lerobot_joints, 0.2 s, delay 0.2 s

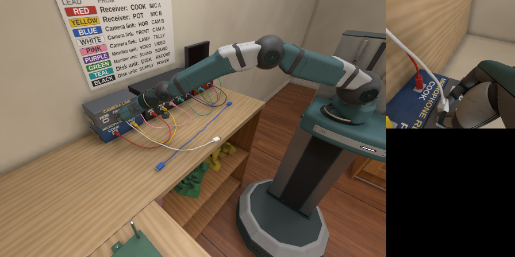R joints 51 65 54 -2 -67, 575 -672 112, -5 -82 -57, 100 -6 0, 6, tips 15 33 124, 15 62 125, 7 45 63. Torso joints 650. Base. Camera 844 -32 540, -58 -53 -62, -67 74 0
{"j1.pos": 50.8, "j2.pos": 65.0, "j3.pos": 54.0, "j4.pos": -1.6, "j5.pos": -67.4, "grip.pos": 6, "thumb_x.pos": 15.5, "thumb_y.pos": 32.7, "thumb_z.pos": 124.2, "index_x.pos": 15.3, "index_y.pos": 62.5, "index_z.pos": 125.3, "middle_x.pos": 6.8, "middle_y.pos": 44.6, "middle_z.pos": 63.2, "t1.pos": 650.0, "forward.pos": 0.0, "left.pos": 0.0, "turn_left.pos": 0.0}

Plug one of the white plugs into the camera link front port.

{"j1.pos": 51.0, "j2.pos": 65.4, "j3.pos": 54.9, "j4.pos": -5.7, "j5.pos": -69.7, "grip.pos": 0, "thumb_x.pos": 16.3, "thumb_y.pos": 44.1, "thumb_z.pos": 120.7, "index_x.pos": 17.2, "index_y.pos": 50.3, "index_z.pos": 121.5, "middle_x.pos": 6.8, "middle_y.pos": 44.6, "middle_z.pos": 63.1, "t1.pos": 650.0, "forward.pos": -0.1, "left.pos": 0.0, "turn_left.pos": 0.0}
